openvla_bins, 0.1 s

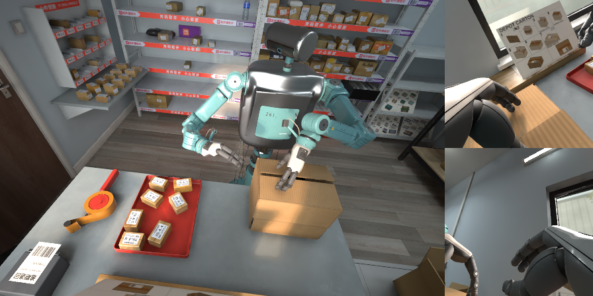R 55 49 708, 83 55 -3, 6 -15 -99, 24, tips 15 27 124, 21 66 125, 4 67 125. L 206 102 739, -40 63 67, 18 -66 73, 84, tips 14 3 124, 21 -97 126, 3 -95 126. Base. Camera 797, 6 -75 -66

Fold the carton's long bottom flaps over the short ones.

123 128 127 128 119 139 111 128 125 128 128 131 128 128 131 128 130 123 124 127 129 127 255 128 129 128 128 128 128 128 127 128 128 128 128
